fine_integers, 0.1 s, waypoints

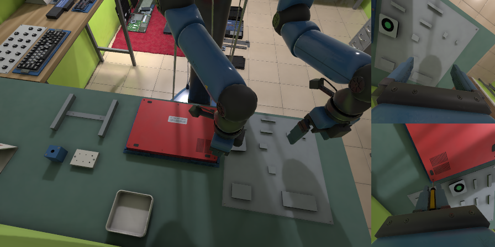R 547 86 102, 0 0 -100, -98 19 0, 18. L 480 339 135, 0 0 -100, -30 95 0, 94. Base. Camera 794 19 633, -51 -7 -86, -16 99 2
54719,8641,10229,19969,-24228,10,1755,47965,33910,13547,-4739,31038,-8,9400,0,0,0

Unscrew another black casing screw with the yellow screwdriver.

54916,8672,10229,10718,-29510,10,0,48018,33889,13557,-4663,31068,-25,9400,-17,19,2
